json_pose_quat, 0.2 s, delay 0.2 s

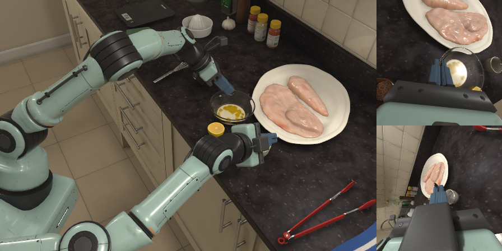R 578 334 1039, 50 76 -42, 30 -61 -74, 1. L 430 581 970, 65 13 -75, 36 -92 16, 5. Camera 551 -339 1722, -19 68 -70, 96 26 0
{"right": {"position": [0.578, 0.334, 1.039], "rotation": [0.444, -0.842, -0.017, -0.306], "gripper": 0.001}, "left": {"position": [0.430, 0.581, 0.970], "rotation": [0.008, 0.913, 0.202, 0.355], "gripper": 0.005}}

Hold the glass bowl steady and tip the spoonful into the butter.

{"right": {"position": [0.577, 0.336, 1.001], "rotation": [0.429, -0.847, -0.026, -0.313], "gripper": 0.000}, "left": {"position": [0.431, 0.581, 0.970], "rotation": [0.007, 0.913, 0.202, 0.354], "gripper": 0.000}}
